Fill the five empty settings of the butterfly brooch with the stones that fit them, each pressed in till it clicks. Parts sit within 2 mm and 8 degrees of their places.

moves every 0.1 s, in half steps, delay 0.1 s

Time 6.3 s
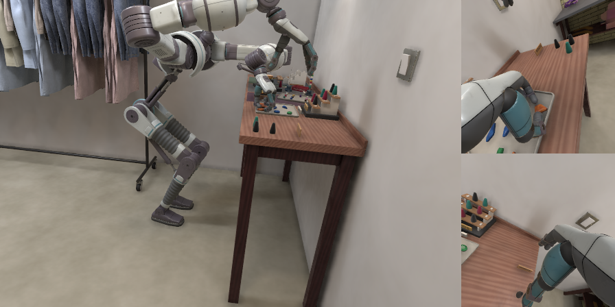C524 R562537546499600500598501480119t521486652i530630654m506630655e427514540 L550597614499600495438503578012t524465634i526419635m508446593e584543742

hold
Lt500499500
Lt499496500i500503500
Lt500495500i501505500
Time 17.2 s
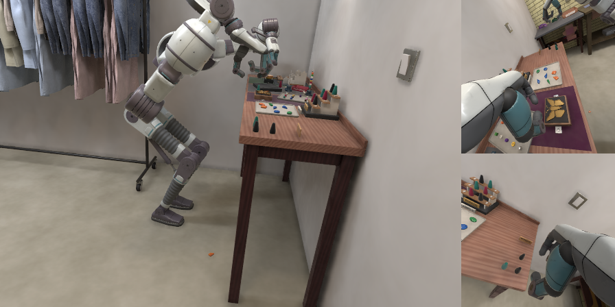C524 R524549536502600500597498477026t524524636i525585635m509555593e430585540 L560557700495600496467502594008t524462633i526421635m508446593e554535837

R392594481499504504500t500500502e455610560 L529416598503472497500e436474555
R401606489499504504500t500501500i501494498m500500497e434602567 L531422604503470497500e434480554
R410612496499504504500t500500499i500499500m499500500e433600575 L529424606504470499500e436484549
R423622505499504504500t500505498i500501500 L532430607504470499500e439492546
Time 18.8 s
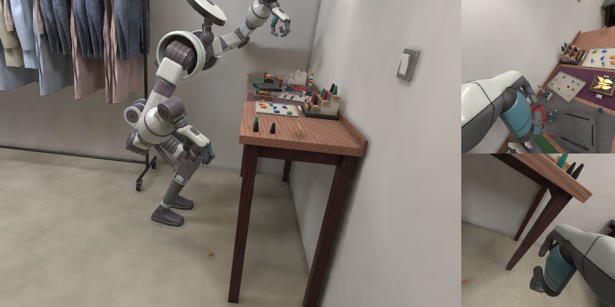C524 R482646550501600502593499463015t524534633i526583635m509555593e398656626 L578519760500600500420500560008t524462633i526421635m508446593e522531862

R506630555499506498500e364430552
R508628556499506498500e377422529
R511630558499506498500e396424510
R513628559499506496500e418434496
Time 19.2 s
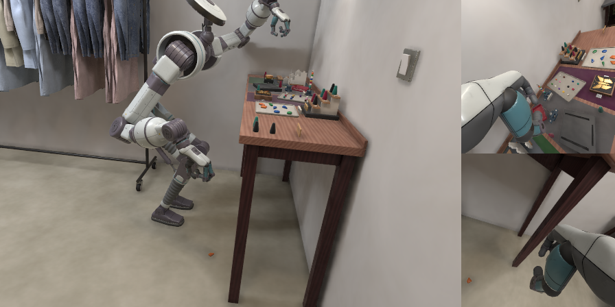C524 R483672561501600501591499459015t524534633i526583635m509555593e374644638 L578519760500600500420500560008t524462633i526421635m508446593e522531861

R513630559501506496500e454462509
R514630561501506496500e480484515
R518628559e492494509
R518628559499504498500e497498497
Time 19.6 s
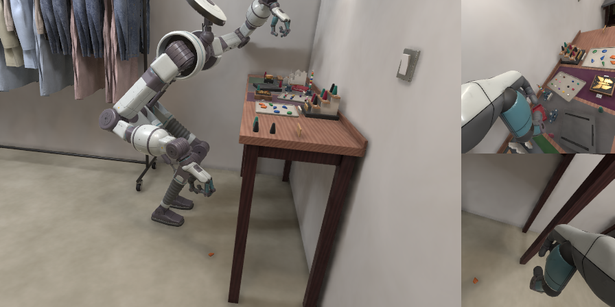C524 R486698573502600501589498455015t524534633i526583635m509555593e363636640 L578519760500600500420500560008t524462633i526421635m508446593e522531861

R519628557499506498500e510510505
R517628557501506497500e520520510
R520628559501506497500e527524506
R519628557e532526500
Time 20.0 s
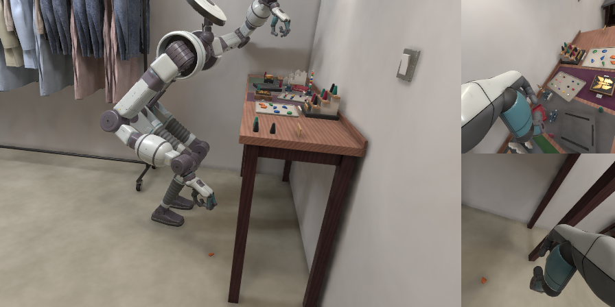C524 R490724585503600501588498452015t524534633i526583635m509555593e365638641 L578519760500600500420500560008t524462633i526421635m508446593e522531861

R519628555500504500500e538530500
R518630553500504500500e548540518
R517630551499506498500e559548543
R519630551e570552559
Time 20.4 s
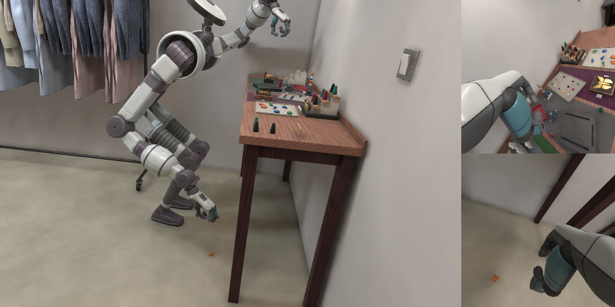C524 R493750596504600501586498450015t524534633i526583635m509555593e372644642 L578519760500600500420500560008t524462633i526421635m508446593e522531861

R519630549500504500500e579550558
R517634545500504500500
R513634540
R511626534500502500500
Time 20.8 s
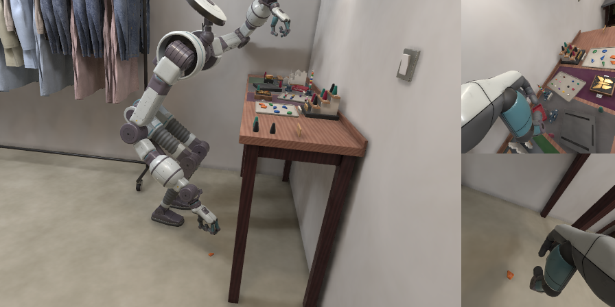C524 R497776606505600501585497447015t524534633i526583635m509555593e388654653 L578519760500600500420500560008t524462633i526421635m508446593e522531861

R511612526500502500500
R509592520500504500500
R504574513
R503554509
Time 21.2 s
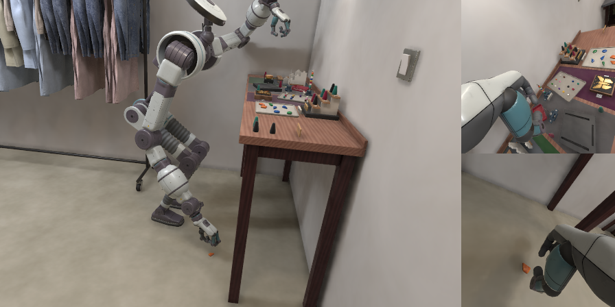C524 R499799612505600502584497446015t524534633i526583635m509555593e405662657 L578519760500600500420500560008t524462633i526421635m508446593e522531861

R501536504
R501518502
hold
hold
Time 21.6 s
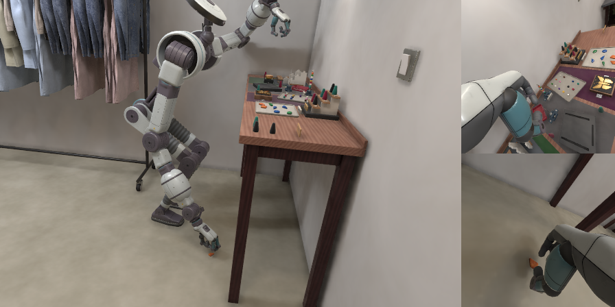C524 R500808613505600501584497445015t524534633i526583635m509555593e414664657 L578519760500600500420500560008t524462633i526421635m508446593e522531861

hold
hold
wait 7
Re497500492
hold
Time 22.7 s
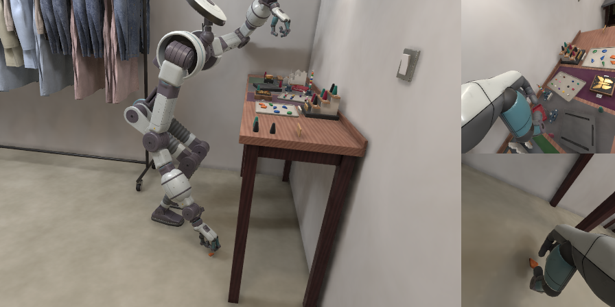C524 R500808613505600501584497445015t524534633i526583635m509555593e414664657 L578519760500600500420500560008t524462633i526421635m508446593e522531861

R499500498
Re497500491
hold
Re496500489
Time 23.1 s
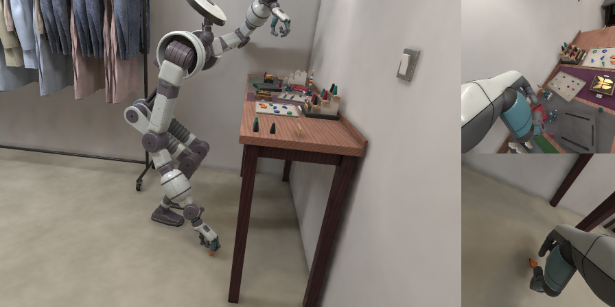C524 R500808613505600501584497445015t524534633i526583635m509555593e413664656 L578519760500600500420500560008t524462633i526421635m508446593e522531861

hold
Re496500489
Re496500487
Re495500485
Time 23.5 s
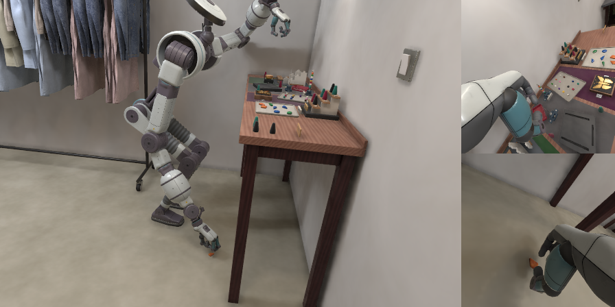C524 R500808613505600501584497445015t524534633i526583635m509555593e413664654 L578519760500600500420500560008t524462633i526421635m508446593e522531861

Re494498483
Re495498479
Re493498473
Re492496465
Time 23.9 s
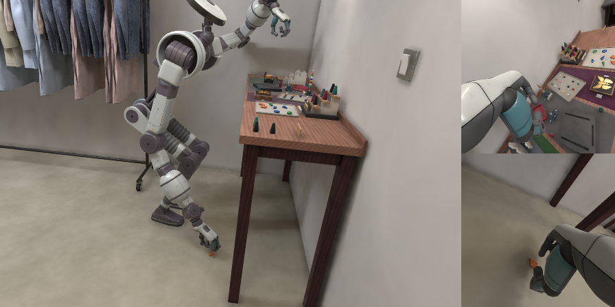C524 R500808613505600501584497445015t524534633i526583635m509555593e411664651 L578519760500600500420500560008t524462633i526421635m508446593e522531861

R502500499e491496454
Re492494446
Re494492439
Re499490435
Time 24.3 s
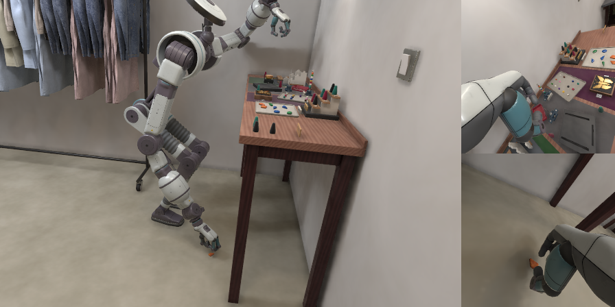C524 R500808613505600501584496445015t524534633i526583635m509555593e410663643 L578520760500600500420500560008t524462633i526421635m508446593e522531861

R503508497500506500500e512496456
R506520494500514500500e528504482
R509530495502520499500e543512502
R510534492500524500500e552514504 L500500500
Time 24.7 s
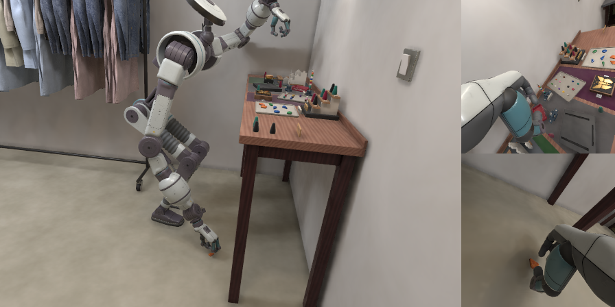C524 R501810612505600500580496440015t524534633i526583635m509555593e412662634 L578519760500600500420500560008t524462633i526421635m508446593e522531861

R511532494501520502500e552512504
R508528497501512502500
R502520499
R498514501
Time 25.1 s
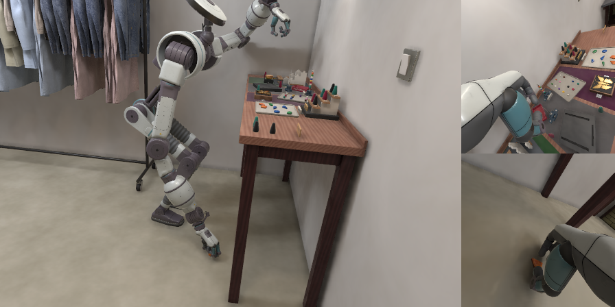C524 R503816611505600501573497431015t524534633i526583635m509555593e422665635 L578519760500600500420500560008t524462633i526421635m508446593e522531861

R500508500
R500506500
R500504500
hold
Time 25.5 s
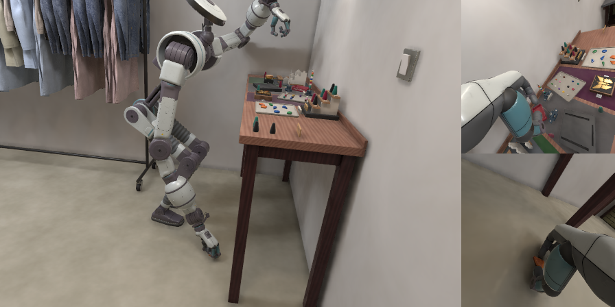C524 R502818611505600501573497431015t524533633i526582635m509555593e425665635 L578519760500600500420500560008t524462633i526421635m508446593e522531861

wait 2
R500498500
R498498501
R497498503500502500500
R497500503
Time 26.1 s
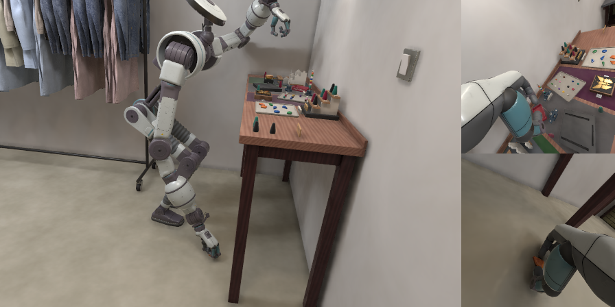C524 R502818611505600501573497431015t524533633i526582635m509555593e424665635 L578519760500600500420500560008t524462633i526421635m508446593e522531861

hold
hold
hold
Rt500503500i500496500
Rt500505500i500495500
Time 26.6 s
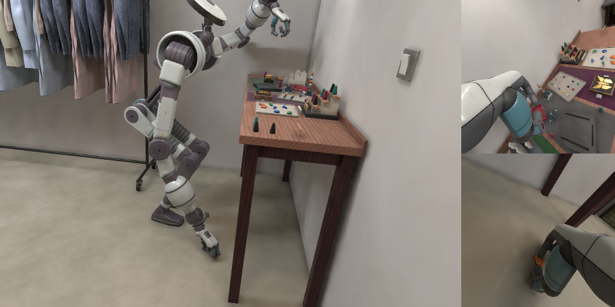C524 R502818612505600501572497431015t524533633i526582635m509555593e424665635 L578519760500600500420500560008t524462633i526421635m508446593e522531861

Ri500495500
Ri501495500
Ri501495500
Rt500501500i501495500
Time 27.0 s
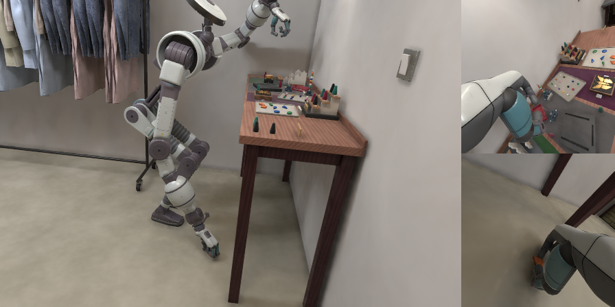C524 R502818612505600501572497431007t524538633i527576636m509555593e424665635 L578519760500600500420500560008t524462633i526421635m508446593e522531861

Rt500498499i500499499
Rt500501499i500498498m500500497
Rm500499496
R500498500t500504499i500497499
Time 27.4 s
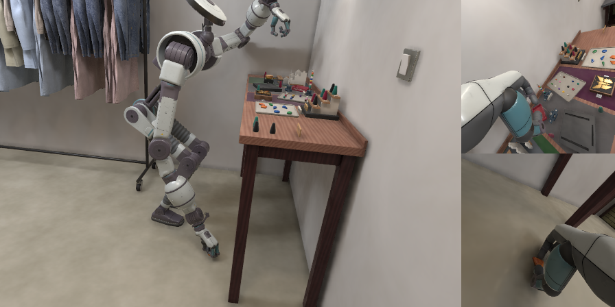C524 R502818612505600501572497431007t524537633i527574635m509555591e424665635 L578519760500600500420500560008t524462633i526421635m508446593e522531861

R500494500m500500496
R499488498m500500496
R500484500t501504499i501496499m500500496
R500484500m500500496
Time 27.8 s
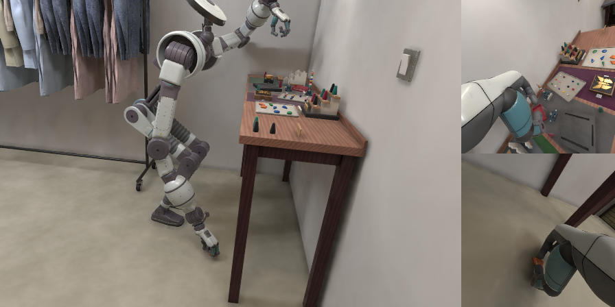C524 R502816612505600501572497431006t524538633i527574635m509554585e421665636 L578519760500600500420500560008t524462633i526421635m508446593e522531861

R498488501m500500496
hold
R502498499499500498500m500501498
hold
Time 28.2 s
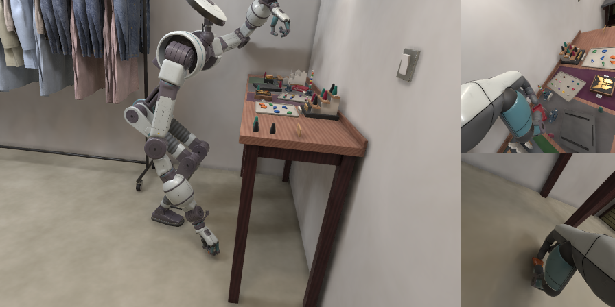C524 R502814612505600500572497431006t524538633i527574636m509554582e419664636 L578519760500600500420500560008t524462633i526421635m508446593e522531861

hold
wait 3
R500488500
R499472498
R496448495
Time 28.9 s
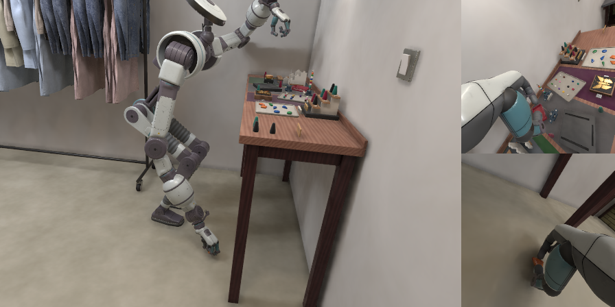C524 R502813612505600500572496431006t524538633i527574636m509555581e418664636 L578519760500600500420500560008t524462633i526421635m508446593e522531861

R496428493
R496400487e410462452
R493378479e405450431
R490368476e407442419
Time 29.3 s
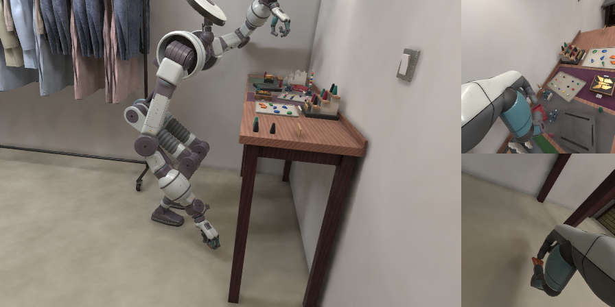C524 R501800610505600500572496430006t524538633i527574636m509555581e404659631 L578519760500600500420500560008t524462633i526421635m508446593e522531861

R489368472500500500500e420438419
R488370466e430434418
R487370460e440430415
R485372455e446428415
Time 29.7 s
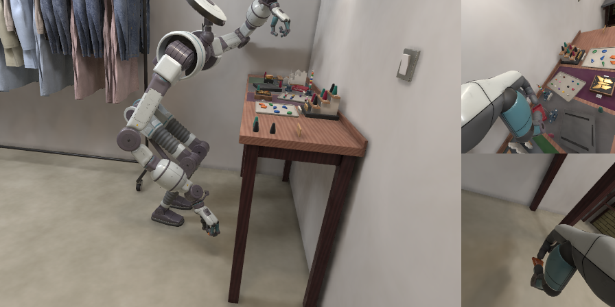C524 R499770604505600500572496430006t524538633i527574636m509555581e385644611 L578519760500600500420500560008t524462633i526421635m508446593e522531861

R484374453e452424415
R485376450e459418415
R487376448e465414415
R486376446e467408416
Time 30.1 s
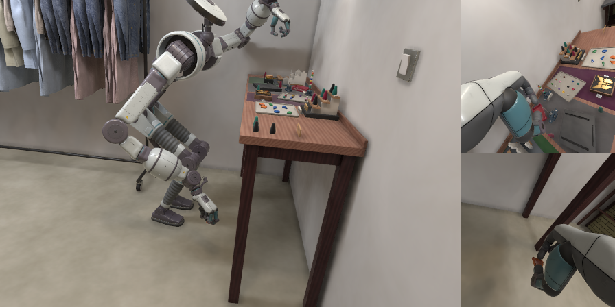C524 R496748596505600500572497430006t524538633i527574636m509555581e377632599 L578519760500600500420500560008t524462633i526421635m508446593e522531861

R483376444e472402417
R483376443e477394419
R485376442e480388422
R485376442e484384427
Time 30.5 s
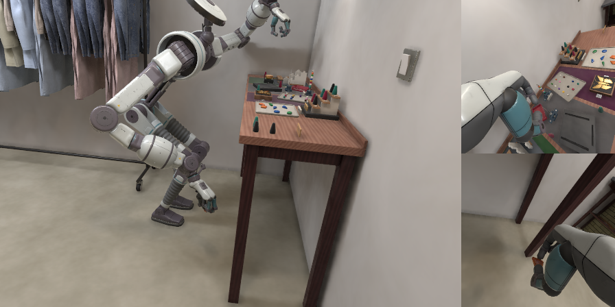C524 R492723585505600500572497430006t524538633i527574636m509555581e371613583 L578519760500600500420500560008t524462633i526421635m508446593e522531861

R485378444e486382435
R486376446e485376444
R487374448e482376458
R487374449e476380472
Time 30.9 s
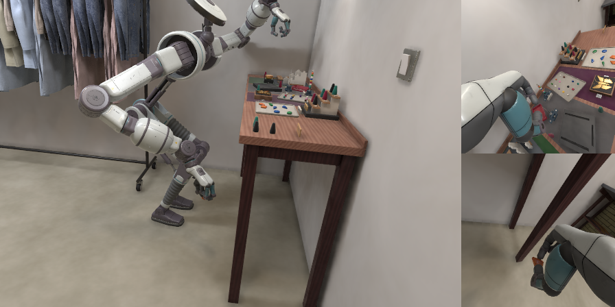C524 R489698574505600501572497430006t524538633i527574636m509555581e368589570 L578519760500600500420500560008t524462633i526421635m508446593e522531861

R488374451e472392491
R488372453498500501500e465398503
R489370455 Le496496501
R491368461498498501500e447444543 Le496496501
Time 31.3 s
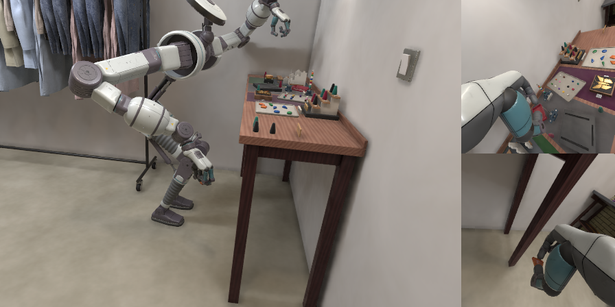C524 R486673565505600501572497431006t524538633i527574636m509555581e363567567 L578519760500600500420500560008t524462633i526421635m508446593e522531861

R492364465497494499500e438474561 Le496494499
R492366469497490499500e439496569
R495364474499484498500e450510563 Le502504499
R502364480500480500500e462516551 Le502500499
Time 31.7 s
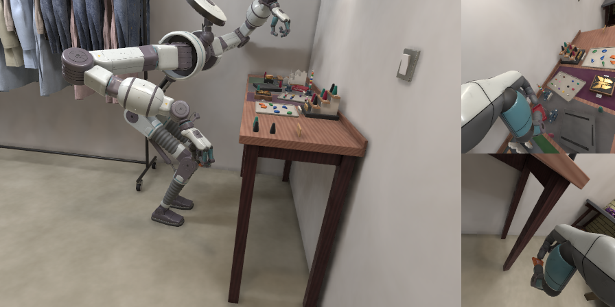C524 R485647559505600500575497434006t524538633i527574636m509555581e352558577 L578519760500600500420500560008t524462633i526421635m508446593e521530862

R506362487500474500500e475508532
R509364497500468500500e489494512
R515364508500464500500e501504497
R524368521500460500500
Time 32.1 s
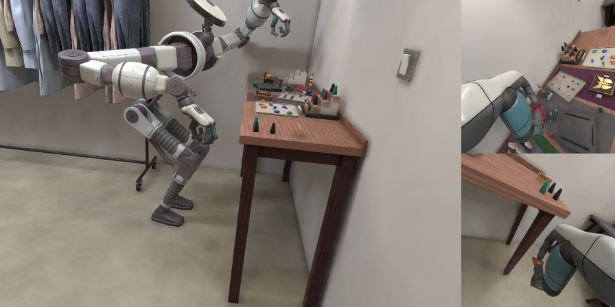C524 R485620557504600501586497448006t524538633i527574636m509555581e347559584 L578519760500600500420500560008t524462633i526421635m508446593e522531861

R532374533502456499500
R541382547503454501500
R548392562503452501500
R555404576503448501500
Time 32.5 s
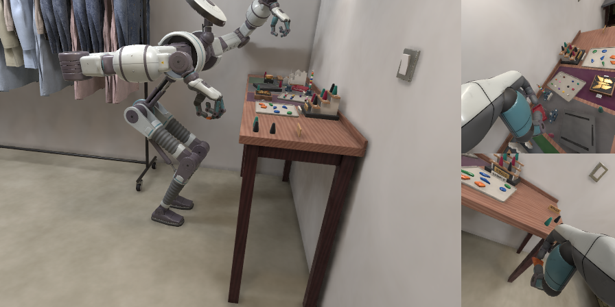C524 R491595564503600503597497476006t524538633i527574636m509555581e351558577 L578519760500600500420500560008t524462633i526421635m508446593e522530861

R560416585503446501500e588490411
R565428594503444501500e608480407
R567436600503444501500e622478406
R569448603503442501500e634482408
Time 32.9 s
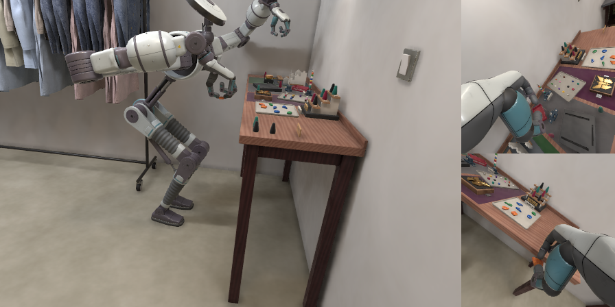C524 R502578581501600504599498513006t524538633i527574636m509555581e368555560 L578519760500600500420500560008t524462633i526421635m508446593e521530862

R570452607503442501500e648472414
R569462612503442501500
R568466614503444501500
R567472617503444501500
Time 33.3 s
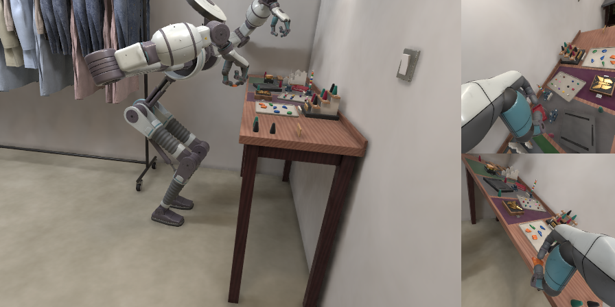C524 R515568602498600504586500551006t524538633i527574636m509555581e397550543 L578519760500600500420500560008t524462633i526421635m508446593e521530862

R566476619503446501500
R564482620503448501500
R564486620500450500500e690462489
R562494622500454500500e694472504
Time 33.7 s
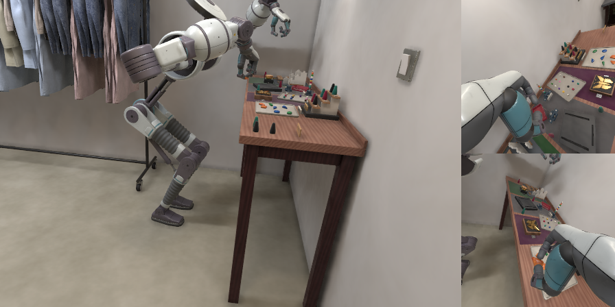C524 R528563626495600503561500579006t524538633i527574636m509555581e433543534 L578519760500600500420500560008t524462633i526421635m508446593e521530862

R561500625503456501500
R559510624503460501500
R557520620502462499500e667484545
R554538617502468499500e655496553
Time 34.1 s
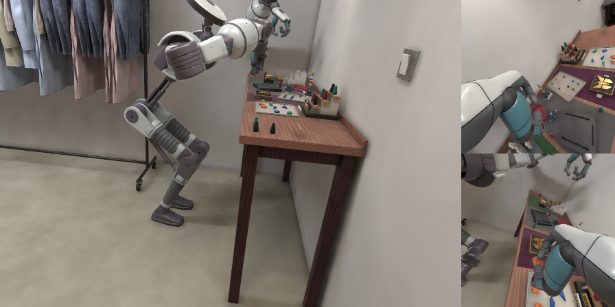C524 R540563650493600501534501594006t524538633i527574636m509555581e472537538 L578519760500600500420500560008t524462633i526421635m508446593e522530862

R550550612502472499500e643506560
R542562593500478500500e615518552
R533568573501484497500
R523566549501490497500e549512528
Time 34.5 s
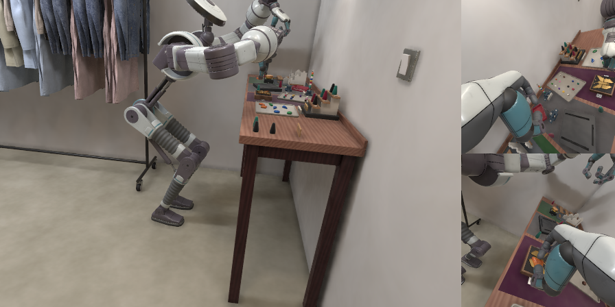C524 R550572673492600500513501599006t524538633i527574636m509555581e501537549 L578520760500600500420500560008t524462633i526421635m508446593e522530861

R513558532501494497500e527496518
R508540516e511490509
R505528509e506500504
hold
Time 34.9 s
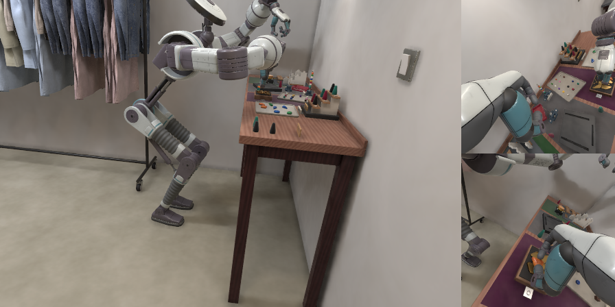C524 R553584681493600499507501600006t524538633i527574636m509555581e509538554 L578519760500600500420500560008t524462633i526421635m508446593e521530862

R502506499
hold
hold
hold
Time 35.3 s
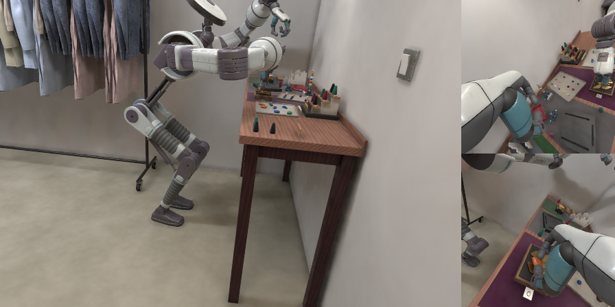C524 R553586681493600500508501600006t524538633i527574636m509555581e509538554 L578519760500600500420500560008t524462633i526421635m508446593e521530862

hold
hold
R498508494501500504500
R497516492500500506500
R499522490500498506500
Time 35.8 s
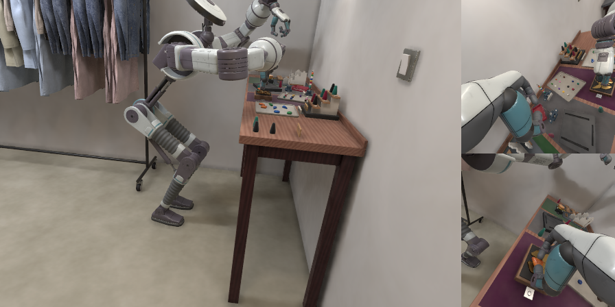C524 R553586681492600500508500600006t524538633i527574636m509555581e509539554 L578519760500600500420500560008t524462633i526421635m508446593e521530862

R500518494501498504500
R501512497
R500508500
hold
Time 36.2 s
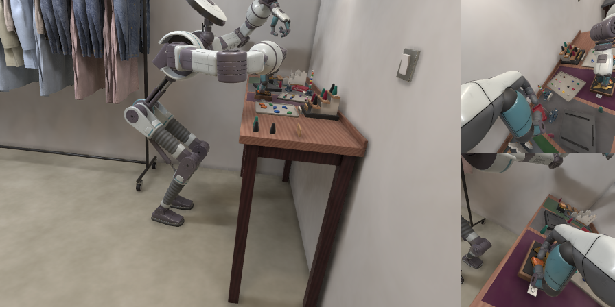C524 R553590679490599501507500600006t524538633i527574636m509555581e508541553 L578519760500600500420500560008t524462633i526421635m508446593e521530862

Rt501503499i500497499
Rt500501500i500499500
Rt500499500i500501500
hold
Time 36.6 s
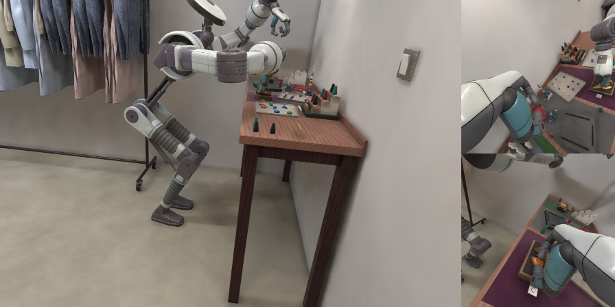C524 R553590680490599501507500600006t525538633i527574636m509555581e508541553 L578519760500600500420500560008t524462633i526421635m508446593e521530862

Rt500498500i500502500
Ri500502500m500500501
Ri500504500m500499506
Rt499501500i499503500m500499508
Rm500499508
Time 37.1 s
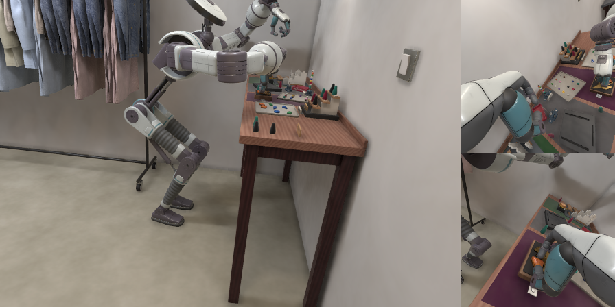C524 R553590679490599501507500600009t525536633i527577636m509555583e508541553 L578519760500600500420500560008t524462633i526421635m508446593e521530862

Rt500502500m500500506
hold
Ri500500499
Rm500500501
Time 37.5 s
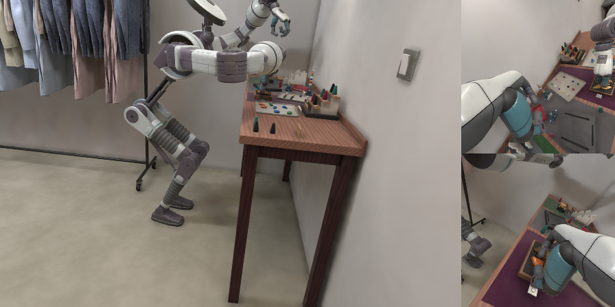C524 R553590680490599501507500600008t524538633i526578636m509554592e508541553 L578519760500600500420500560008t524462633i526421635m508446593e521530862

hold
R500496500
R500492500
R498486507503500497500
R494486521510500492500e492484496
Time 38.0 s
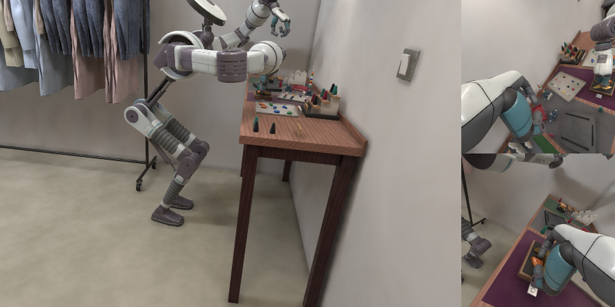C524 R553589679490599501507500600008t524538633i526578635m509554592e508541553 L578519760500600500420500560008t524462633i526421635m508446593e521530862

R493490528513500489500e490480495
R493496523511500490500
R496504514508500493500
R499514504
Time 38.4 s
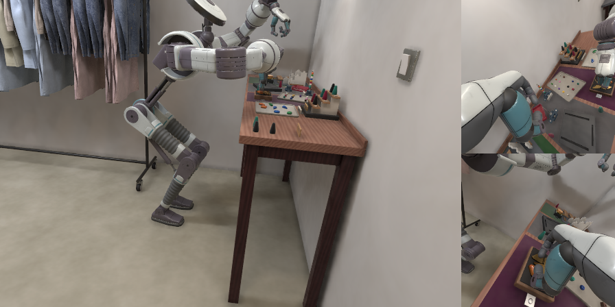C524 R552587684496600507507493600008t524538633i526578635m509554592e507538553 L578519760500600500420500560008t524462633i526421635m508446593e521530862

R499522498
R499530496
R499536498
R500538500t500498503
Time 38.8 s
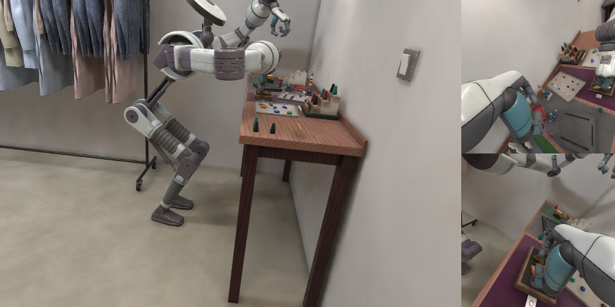C524 R552589684498600509507491599006t524540630i526578635m509554592e506539552 L577519760500600500420500560008t524462633i526421635m508446593e521530862

R501538502
Rt500495506
R501534504t501494508
Rt501493509
